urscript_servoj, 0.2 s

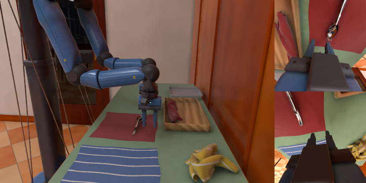R joints 4 13 86 0 -99 -94, 517 -246 78, 0 0 -100, 100 0 0, 36. L joints -30 21 75 0 -95 -61, 496 -28 76, 0 -1 -100, -100 2 0, 37. Torso joints 728. Base. Camera 568 -1043 468, -12 95 -29, 99 13 -1
servoj([0.0690, 0.2312, 1.4992, -0.0021, -1.7317, -1.6405]) # right
rq_move(158) # right
servoj([-0.5275, 0.3581, 1.3095, 0.0040, -1.6644, -1.0621]) # left
rq_move(154) # left
set_torso([0.728])
set_base([0.000, 0.000, 0.0000])

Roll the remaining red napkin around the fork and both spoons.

servoj([0.0634, 0.2269, 1.4932, -0.0019, -1.7212, -1.6351]) # right
rq_move(150) # right
servoj([-0.4833, 0.3657, 1.2944, 0.0033, -1.6565, -1.0933]) # left
rq_move(144) # left
set_base([0.000, 0.000, -0.0003])
